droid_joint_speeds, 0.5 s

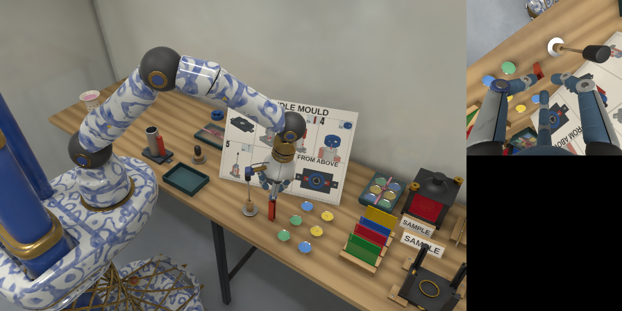R joints 59 40 3 85 4 64 -88, 350 -398 128, 0 19 -98, 87 48 9, 27, tips 0 -22 146, 19 10 146, -19 11 147. Torso joints 518. Base. Camera -268 -789 885, 58 50 -65, 62 -79 -5

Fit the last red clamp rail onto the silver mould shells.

[0.01, 0.02, 0.00, 0.03, 0.01, -0.06, 0.01, 0.81, 0.000, 0.000, 0.000, 0.000, 0.000, 0.000, 0.000, 0.000, 0.000, 0.000, 0.000, 0.000, 0.000]
